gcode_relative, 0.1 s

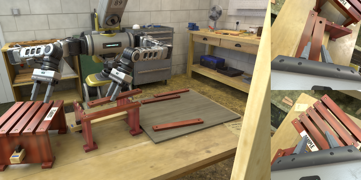R 455 -426 227, 40 -41 -82, -71 -71 0, 60. L 509 -139 203, 10 -54 -84, -98 -19 0, 33. Base. Camera 1318 -362 580, -85 36 -38, 39 92 -2

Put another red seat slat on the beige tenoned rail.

T2 G91 G1 X1.3 Y-11.0 Z-3.0 A0.0 B0.1 C-1.1 S0.3
